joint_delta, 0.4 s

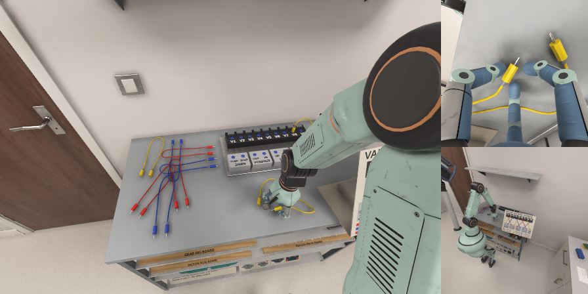R joints 5 19 132 2 21 -10, 337 -35 877, 0 0 -100, 100 5 0, 28, tips 0 -22 147, 19 11 146, -19 11 147. Torso joints 274. Base. Camera 52 202 1523, 67 -7 -74, -10 -99 0

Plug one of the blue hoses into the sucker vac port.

R485449499492552497499t500500500i500500500m500500500 B500500500
